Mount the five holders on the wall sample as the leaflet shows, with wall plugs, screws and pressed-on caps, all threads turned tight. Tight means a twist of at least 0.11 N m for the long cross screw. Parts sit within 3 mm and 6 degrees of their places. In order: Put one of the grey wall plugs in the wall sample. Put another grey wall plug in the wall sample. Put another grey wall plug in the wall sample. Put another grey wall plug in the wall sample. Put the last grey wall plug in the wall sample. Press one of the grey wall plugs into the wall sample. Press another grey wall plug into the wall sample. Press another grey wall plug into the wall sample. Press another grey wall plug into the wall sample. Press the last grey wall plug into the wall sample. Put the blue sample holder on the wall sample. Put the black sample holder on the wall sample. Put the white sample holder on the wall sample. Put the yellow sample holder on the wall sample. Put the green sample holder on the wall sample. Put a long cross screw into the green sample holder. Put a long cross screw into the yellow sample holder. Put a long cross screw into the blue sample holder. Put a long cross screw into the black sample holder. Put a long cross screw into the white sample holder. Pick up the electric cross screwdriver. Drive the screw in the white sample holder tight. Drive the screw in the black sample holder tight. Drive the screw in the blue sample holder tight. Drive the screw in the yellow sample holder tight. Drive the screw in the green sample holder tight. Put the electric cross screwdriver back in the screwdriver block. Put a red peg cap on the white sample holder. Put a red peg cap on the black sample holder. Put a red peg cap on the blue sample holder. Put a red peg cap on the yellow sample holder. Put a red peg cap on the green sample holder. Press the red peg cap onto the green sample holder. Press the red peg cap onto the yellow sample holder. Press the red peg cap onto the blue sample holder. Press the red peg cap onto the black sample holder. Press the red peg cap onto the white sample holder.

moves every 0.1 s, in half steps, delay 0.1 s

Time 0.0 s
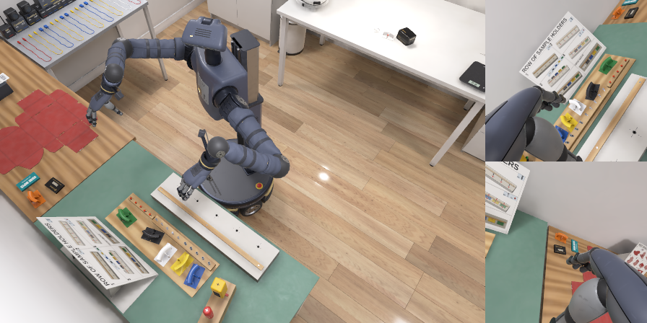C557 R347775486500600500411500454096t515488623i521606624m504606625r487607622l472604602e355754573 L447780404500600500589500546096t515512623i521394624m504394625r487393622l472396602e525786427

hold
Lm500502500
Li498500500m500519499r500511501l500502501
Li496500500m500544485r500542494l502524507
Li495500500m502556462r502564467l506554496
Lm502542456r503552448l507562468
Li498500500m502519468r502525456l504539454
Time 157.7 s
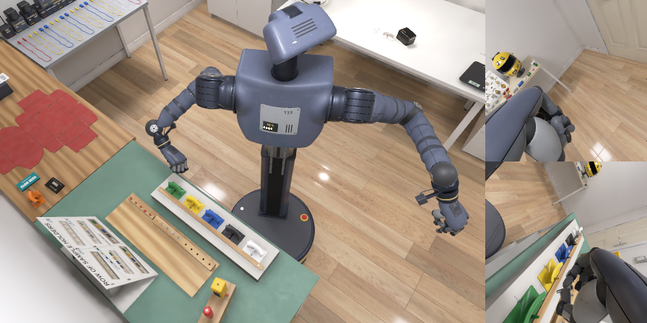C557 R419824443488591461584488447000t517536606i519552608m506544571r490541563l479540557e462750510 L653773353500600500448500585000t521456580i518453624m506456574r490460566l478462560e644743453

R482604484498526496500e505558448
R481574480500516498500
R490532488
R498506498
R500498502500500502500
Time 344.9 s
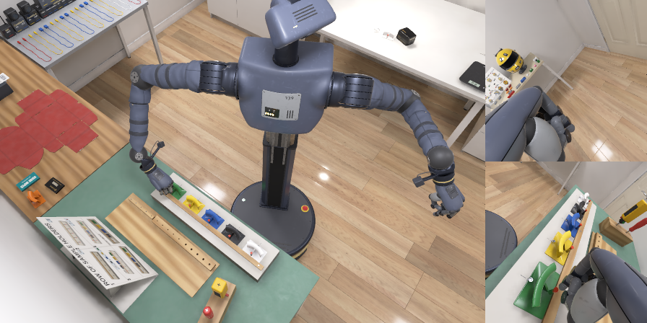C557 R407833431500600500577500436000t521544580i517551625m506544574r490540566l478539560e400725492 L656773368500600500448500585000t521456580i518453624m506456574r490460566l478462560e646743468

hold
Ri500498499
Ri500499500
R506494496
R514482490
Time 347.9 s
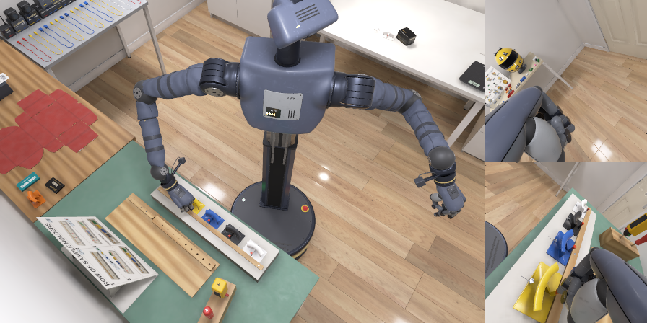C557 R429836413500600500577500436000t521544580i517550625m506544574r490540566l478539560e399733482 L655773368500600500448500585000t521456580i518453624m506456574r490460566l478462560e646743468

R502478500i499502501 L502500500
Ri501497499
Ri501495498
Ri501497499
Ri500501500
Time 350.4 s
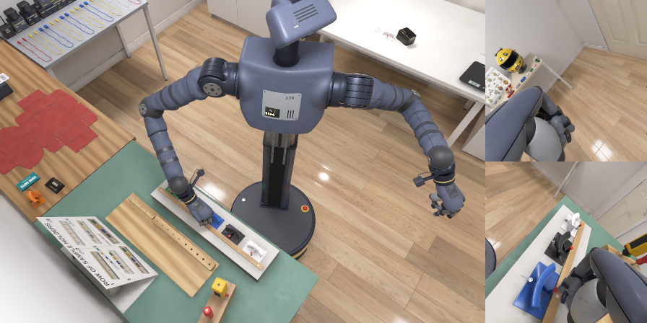C557 R451834395500600500577500436000t521544580i517547624m506544574r490540566l478539560e405746472 L656773368500600500448500585000t521456580i518453624m506456574r490460566l478462560e646743468

hold
hold
hold
R502500502
hold
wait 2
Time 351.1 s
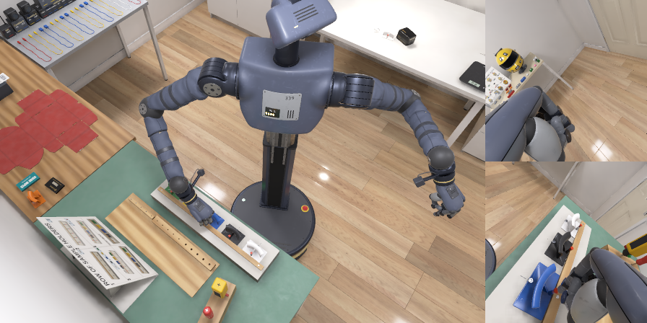C557 R452833395500600500577500436000t521544580i517547624m506544574r490540566l478539560e405746472 L656773368500600500448500585000t521456580i518453624m506456574r490460566l478462560e646743468

R500510500
R500520500
R500520498
R498518498
R498520498
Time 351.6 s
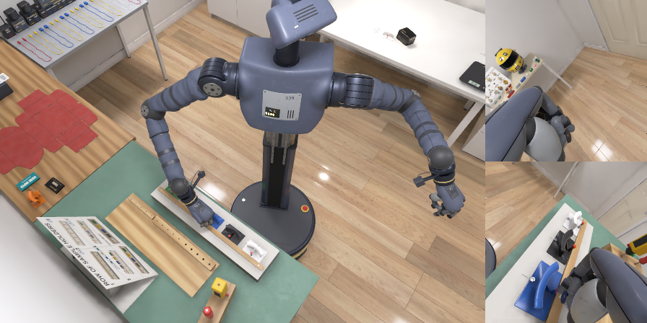C557 R452837395500600499577499436000t521544580i518545624m506544574r490540566l478539560e406748471 L656773368500600500448500585000t521456580i518453624m506456574r490460566l478462560e646743468

R498528498
R494534496i500503501
R490540500i499507502
R488540502i498510504
R486536506i498512504
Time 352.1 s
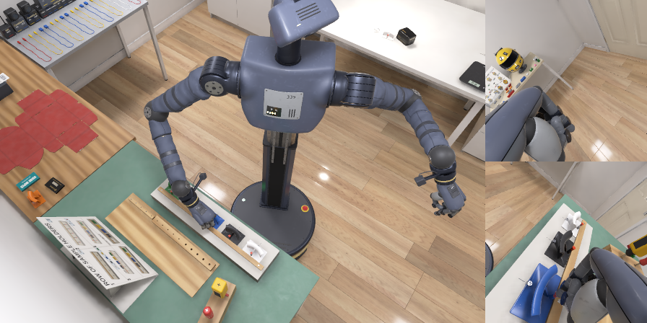C557 R454838393501600499577498436000t521542581i519539621m506544574r490540566l478539560e408750470 L657774369499600499448500585000t521456580i518453624m506456574r490460566l478462560e646743468

R484520512i497514505
R484502516i497514505
R488486514i497515505 L492496496
R494476506i498511503
R502478500i499503501
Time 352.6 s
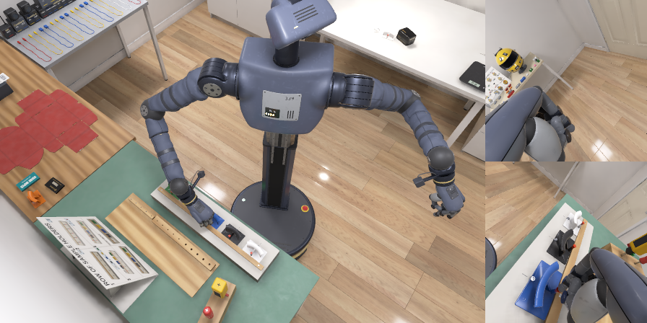C557 R451834395500600500577500436000t521544580i516555626m506544574r490540566l478539560e405747471 L655773368500600500448500585000t521456580i518453624m506456574r490460566l478462560e646743468

Ri501495499
R502498500
Ri501495499 L500500500
hold
hold
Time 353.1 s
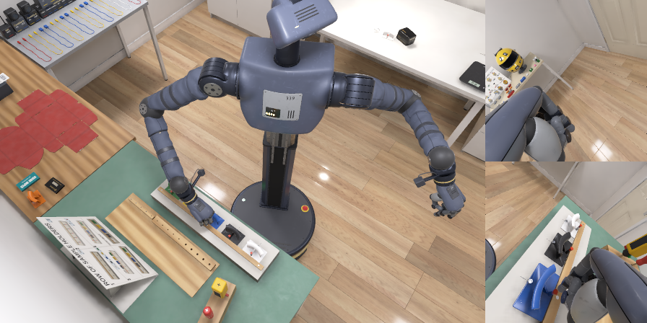C557 R452833395500600500577500436000t521544580i517549625m506544574r490540566l478539560e405746472 L655773368500600500448500585000t521456580i518453624m506456574r490460566l478462560e646743468

Ri500499500
R500500500
hold
hold
hold
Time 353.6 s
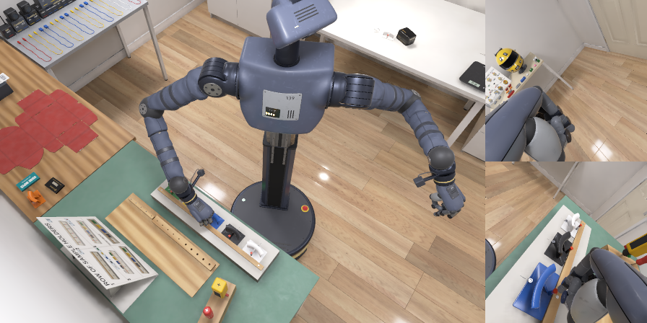C557 R452833395500600500577500436000t521544580i517548624m506544574r490540566l478539560e405746472 L656773368500600500448500585000t521456580i518453624m506456574r490460566l478462560e646743468

R508486492500506500500
R522472483500514500500
R547476465500530500500
R569488446500546500500
R580498436500554500500
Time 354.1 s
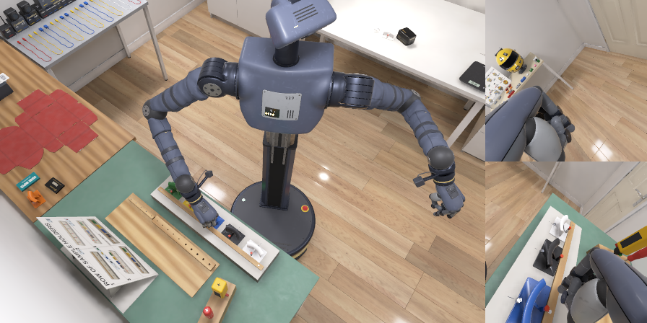C557 R463829386500600500557500418000t521544580i517548624m506544574r490540566l478539560e411754472 L655773368500600500448500585000t521456580i518453624m506456574r490460566l478462560e646743468

R576506438500554500500
R553518455500540502500
R531526475498522502500
R512520490
R502508498500502500500
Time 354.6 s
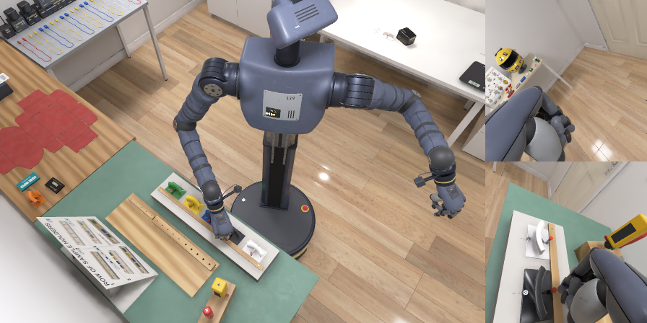C557 R474833377500600500535500406000t521544580i517548624m506544574r490540566l478539560e433771472 L656773368500600500448500585000t521456580i518453624m506456574r490460566l478462560e646743468

hold
hold
hold
hold
R502500500
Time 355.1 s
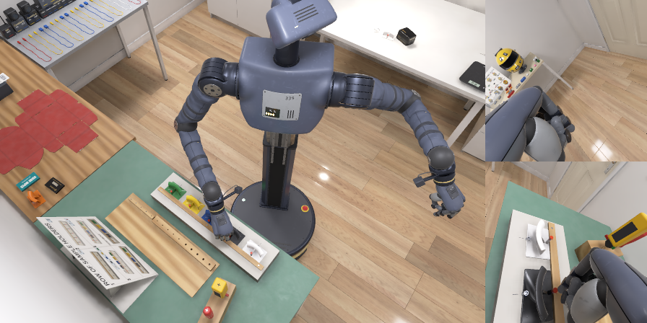C557 R474833377500600500535500406000t521544580i517548624m506544574r490540566l478539560e433771472 L656773368500600500448500585000t521456580i518453624m506456574r490460566l478462560e646743468

R502500500
hold
hold
R500510500
R500520500
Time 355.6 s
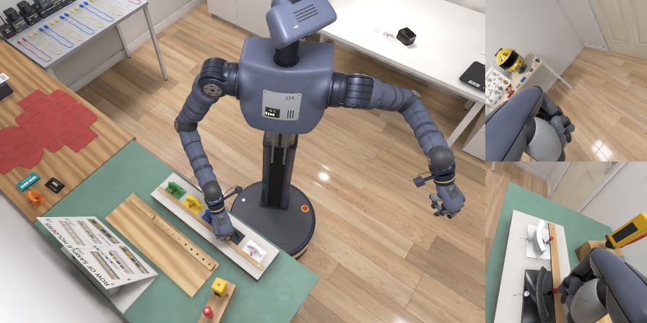C557 R474834377500600500535500406000t521544580i517548624m506544574r490540566l478539560e434771472 L656773368500600500448500585000t521456580i518453624m506456574r490460566l478462560e646743468

R500520498
R498518498
R496522498
R494528500i500502501
R492536502i499505502
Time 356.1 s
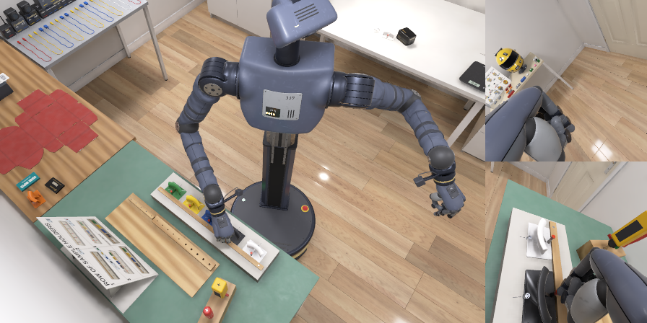C557 R474837376501600498535498406000t521544580i518541622m506544574r490540566l478539560e435772470 L656773368500600500448500585000t521456580i518453624m506456574r490460566l478462560e646743468

R492540504i498508503
R490540508i498512504
R490536512i497514505
R492520516i497517506
R494504516i497517506
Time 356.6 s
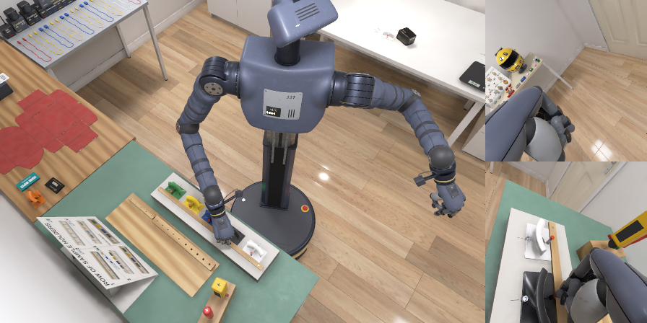C557 R474837376501600499535499406000t521543581i518543623m506544574r490540566l478539560e434772470 L656773369500600499448500585000t521456580i518453624m506456574r490460566l478462560e646743468

R496488510i497515505
R498476504i498511503
R500478500i499502501
R502490502i501496499
Ri501495499
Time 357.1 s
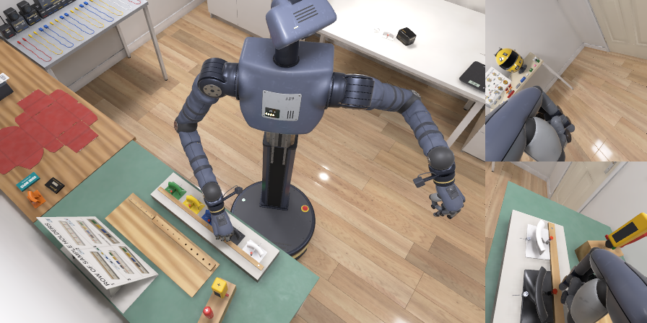C557 R474833377500600500535500406000t521544580i516553626m506544574r490540566l478539560e433771472 L656773368500600500448500585000t521456580i518453624m506456574r490460566l478462560e646743468

Ri501495499
hold
hold
hold
hold
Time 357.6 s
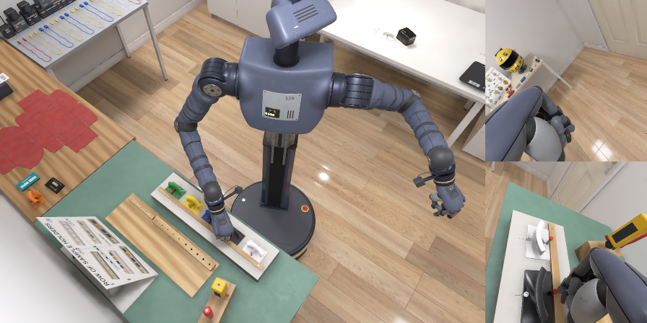C557 R474833377500600500535500406000t521544580i518547624m506544574r490540566l478539560e433771472 L656773368500600500448500585000t521456580i518453624m506456574r490460566l478462560e646743468

R500510500
R500520500
R498522500
R498518498
R498518498
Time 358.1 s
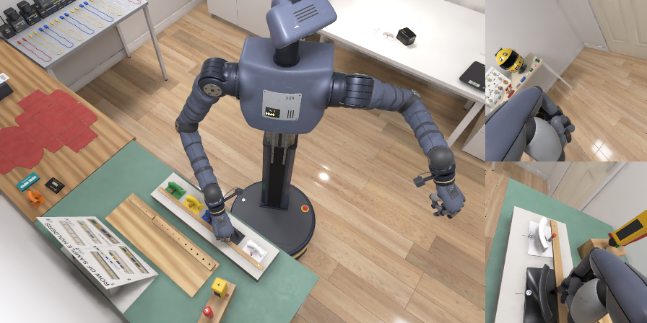C557 R474837377500600499535499406000t521544580i518544623m506544574r490540566l478539560e434772471 L656773368500600500448500585000t521456580i518453624m506456574r490460566l478462560e646743468

R496528500i499502501
R494538500
R490548502i499507502
R488548508i499506502
R488542516i498510504
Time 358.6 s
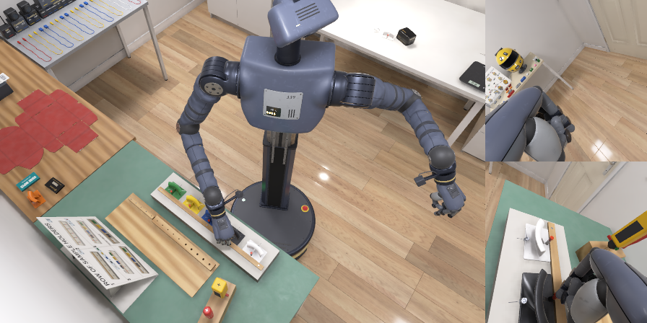C557 R475838374501600497535497406000t521544580i520536618m506544574r490540566l478539560e435772468 L656774369500600499448500585000t521456580i518453624m506456574r490460566l478462560e646743468

R489522524i497515507 L492498496
R491500528i497517508
R493484522i497516506
R498474510i498512504
R502478500i499504501
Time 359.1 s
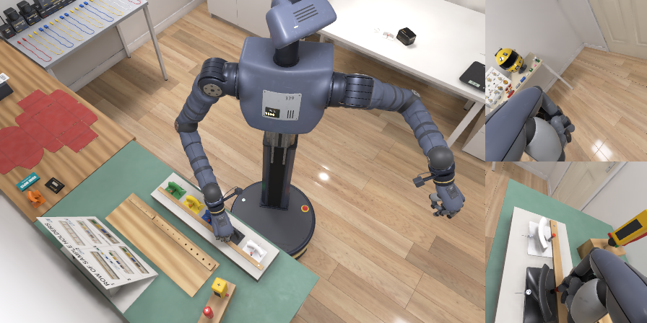C557 R474834378500600500535500406000t521544580i517551625m506544574r490540566l478539560e433771472 L655773368500600500448500585000t521456580i518453624m506456574r490460566l478462560e646743468

Ri500499500 L504500500
Ri501496499
R500500500i501496499
R500498498
R506488494 L498500500
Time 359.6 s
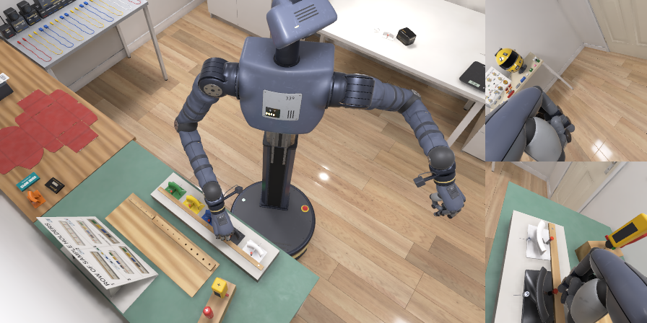C557 R474833377500600500535500406000t521544580i517548625m506544574r490540566l478539560e433771472 L656773368500600500448500585000t521456580i518453624m506456574r490460566l478462560e646743468

R518480484
R547486461
R572496440
R582500430
R578502432
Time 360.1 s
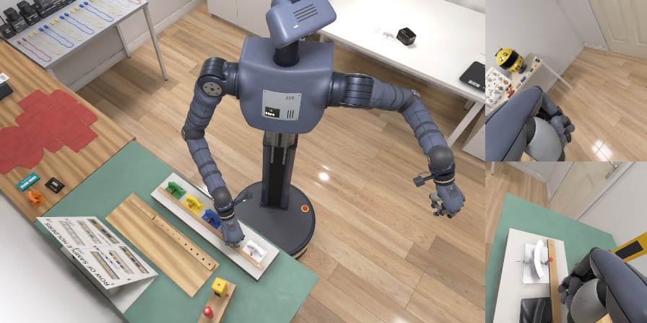C557 R488831365500600500535500406000t521544580i517548625m506544574r490540566l478539560e445777460 L656773368500600500448500585000t521456580i518453624m506456574r490460566l478462560e646743468

R555510453498500500500
R527516479
R508512494
R500506500
R500502500
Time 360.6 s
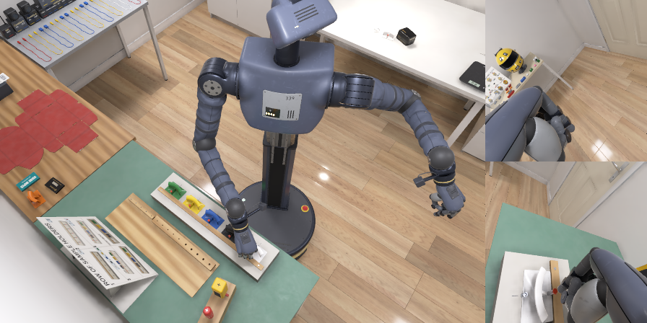C557 R496833359500600499535499406000t521544580i517548625m506544574r490540566l478539560e452779453 L655773368500600500448500585000t521456580i518453624m506456574r490460566l478462560e646743468

hold
hold
R500510500
R500520500
R500522500
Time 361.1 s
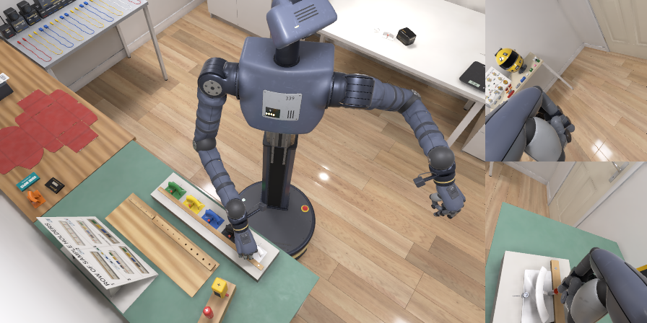C557 R496836359500600499535500406000t521544580i517548625m506544574r490540566l478539560e453779453 L656773368500600500448500585000t521456580i518453624m506456574r490460566l478462560e646743468

R498518498
R496522500
R494530500
R492536502i499504501
R490542504i499505502
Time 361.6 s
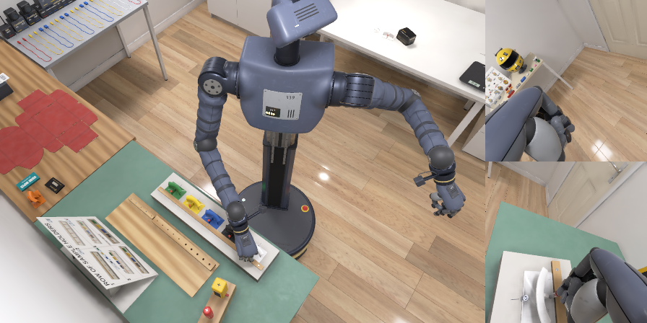C557 R497837356501600497535497406000t521543580i519540622m506544574r490540566l478539560e453779451 L656773369500600499448500585000t521456580i518453624m506456574r490460566l478462560e646743468

R490542508i498506502
R490538510i498508503
R492524516
R494504520i497511505
R494488518i497512504
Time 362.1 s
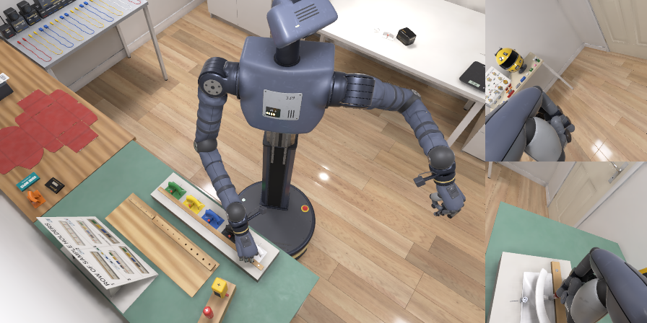C557 R497837357501600499535499406000t521544580i518544623m506544574r490540566l478539560e453779452 L656774368500600500448500585000t521456580i518453624m506456574r490460566l478462560e646743468

R496476510i498511503
R500480502i499505501
R502492500i500501500
Ri500499500
hold
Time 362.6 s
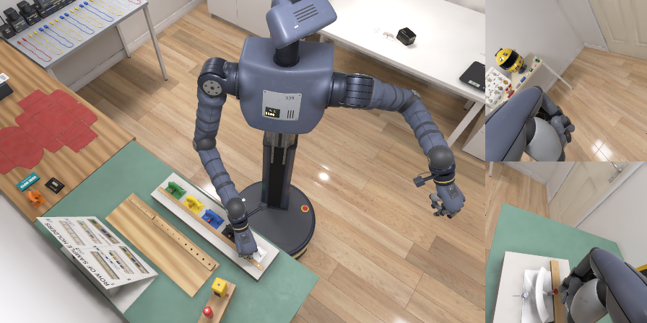C557 R496834359500600499535499406000t521544580i517548624m506544574r490540566l478539560e452779453 L656773368500600500448500585000t521456580i518453624m506456574r490460566l478462560e646743468

hold
Ri500499500
Ri500499500
hold
hold
R498510500
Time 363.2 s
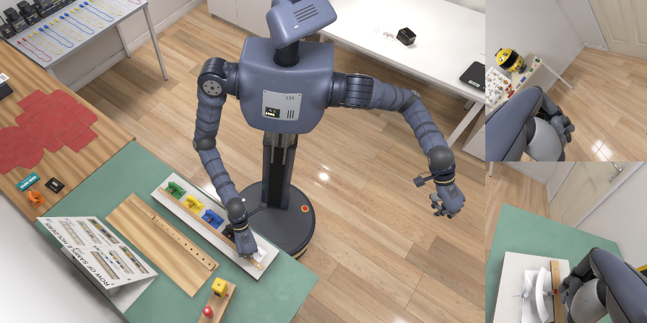C557 R496834359500600499535499406000t521544580i517547624m506544574r490540566l478539560e452779453 L656773368500600500448500585000t521456580i518453624m506456574r490460566l478462560e646743468

R498520500
R500522500
R500518498
R496522500
R494530500
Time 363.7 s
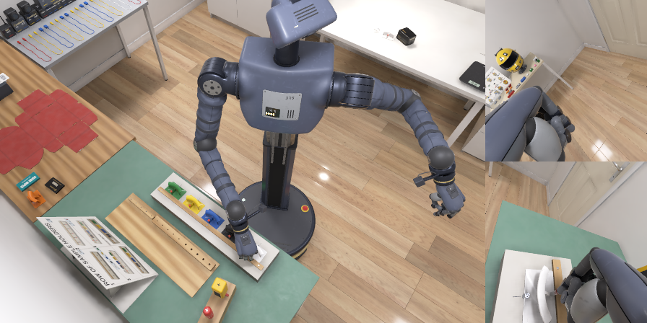C557 R497837358501600498535498406000t521544580i518544623m506544574r490540566l478539560e453779452 L656773368500600500448500585000t521456580i518453624m506456574r490460566l478462560e646743468

R492542500
R490550504
R488550510i499508503
R488544514i498512505
R492524520i497514506
